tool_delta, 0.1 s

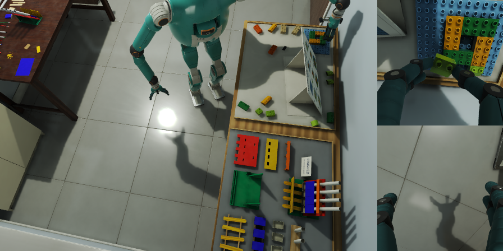R -442 1964 1151, -1 100 0, 95 1 31, 126, tips 0 -75 146, 12 74 147, -12 74 147. L 700 1421 1194, -3 100 -7, 19 7 98, 31, tips 0 25 146, 12 -16 149, -12 -29 147. Base. Camera 2304, -9 91 41, 99 10 0

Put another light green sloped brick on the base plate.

R500500500i500500500m500500500 L469515524501497477485t500486496i500519493m500500500 B500500500
